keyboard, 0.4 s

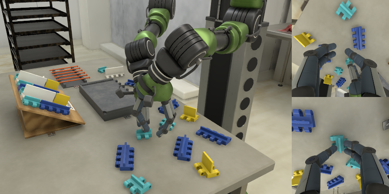R -4 439 727, 0 100 0, -16 0 99, 16, tips 0 -17 146, 12 16 147, -12 16 147. L 23 366 589, 0 100 0, -95 0 31, 21, tips 0 20 146, 12 -18 146, -12 -18 146. Base. Camera 482, 0 42 91, 100 -1 0

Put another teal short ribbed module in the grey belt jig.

R> d1 f9 w1 x16 thumb 0 5 0 index 0 -5 0 middle 0 -5 0
